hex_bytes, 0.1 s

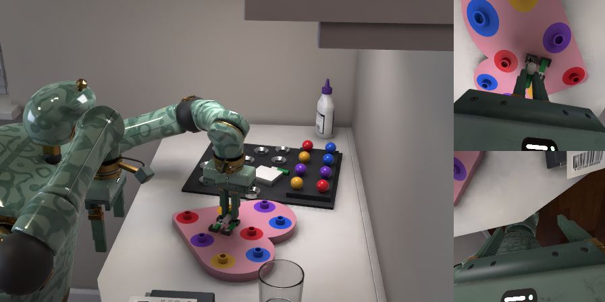R -230 649 982, 0 100 0, -12 0 -99, 110. L 2 744 1185, 1 100 1, -91 1 42, 13. Base. Camera 808, 0 44 90, 100 1 0

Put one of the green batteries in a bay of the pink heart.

80080080080080080000080C7F8824800800800FF8800800800
